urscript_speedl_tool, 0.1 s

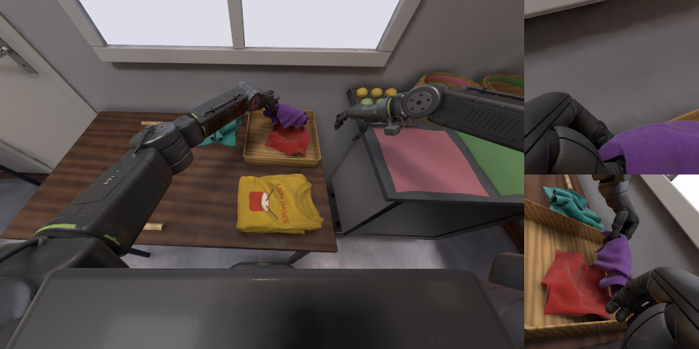R 268 403 410, -7 99 7, -69 -10 72, 50, tips 13 8 104, 17 71 105, 3 71 105, -10 71 102, -23 72 92. L 60 458 594, 51 85 9, -6 14 -99, 0, tips 15 -31 104, 19 -44 106, 4 -42 106, -11 -39 102, -23 -40 92. Base. Head 0 58. Camera 1335, 0 85 53, 100 0 0

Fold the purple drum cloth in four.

speedl(in_tool([0.000, 0.000, 0.000, 0.00, 0.00, 0.00]), a=5) # right
rq_move(95) # right
set_thumb([0.000, 0.000, 0.000]) # right
set_index([0.000, 0.000, 0.000]) # right
set_middle([0.000, 0.000, 0.000]) # right
set_ring([0.000, 0.000, 0.000]) # right
set_little([0.000, 0.000, 0.000]) # right
speedl(in_tool([-0.008, 0.068, 0.020, -0.06, 0.00, -0.24]), a=5) # left
rq_move(255) # left
set_thumb([0.000, 0.000, 0.000]) # left
set_index([0.000, 0.000, 0.000]) # left
set_middle([0.000, 0.000, 0.000]) # left
set_ring([0.000, 0.000, 0.000]) # left
set_little([0.000, 0.000, 0.000]) # left
set_base([0.000, 0.000, 0.00])
set_head([0.00, 0.00])
